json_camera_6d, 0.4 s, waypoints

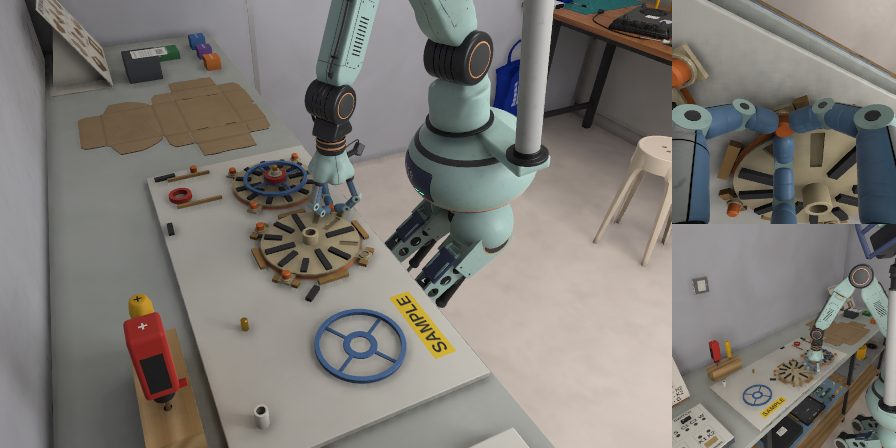R -10 -28 1132, 0 81 59, 33 56 -76, 11, tips 0 -14 130, 12 6 130, -12 6 130. Base. Camera 678, 0 -80 -60
{"arm": {"position": [-0.010, -0.028, 1.132], "rotation": [0.945, -0.193, 0.263, 0.326, 0.558, -0.763], "gripper": 0.011, "thumb": [0.000, -0.014, 0.130], "index": [0.012, 0.006, 0.130], "middle": [-0.012, 0.006, 0.130]}, "base": [0.000, 0.000, 0.000]}

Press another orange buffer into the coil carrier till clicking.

{"arm": {"position": [-0.010, -0.028, 1.132], "rotation": [0.948, -0.189, 0.256, 0.319, 0.563, -0.763], "gripper": 0.016, "thumb": [0.000, -0.017, 0.130], "index": [0.014, 0.007, 0.131], "middle": [-0.014, 0.007, 0.130]}, "base": [0.000, 0.000, 0.000]}
